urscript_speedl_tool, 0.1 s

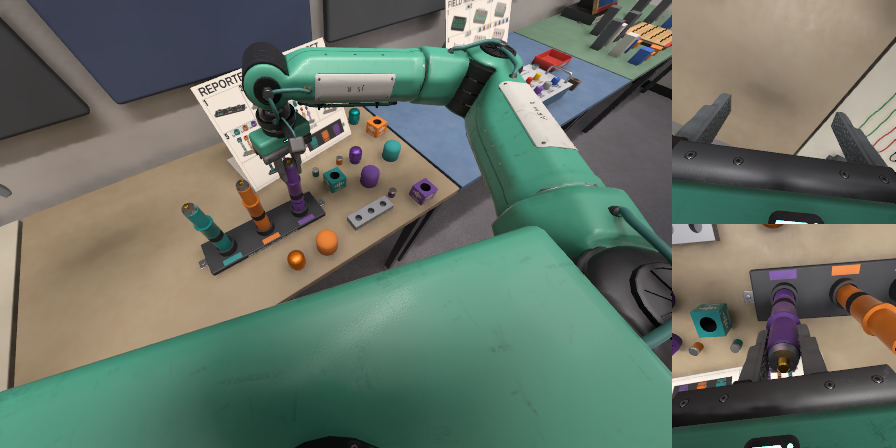R -107 393 372, 0 100 0, -77 0 -64, 29. L -555 270 172, 0 100 -1, -58 -1 -82, 110. Base. Camera 568, 0 86 51, 100 0 0

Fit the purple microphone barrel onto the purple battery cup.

speedl(in_tool([-0.001, -0.009, 0.001, 0.00, 0.00, 1.94]), a=5) # right
rq_move(211) # right
speedl(in_tool([0.000, 0.000, 0.000, 0.00, 0.00, 0.00]), a=5) # left
rq_move(0) # left
set_base([0.000, 0.000, 0.00])
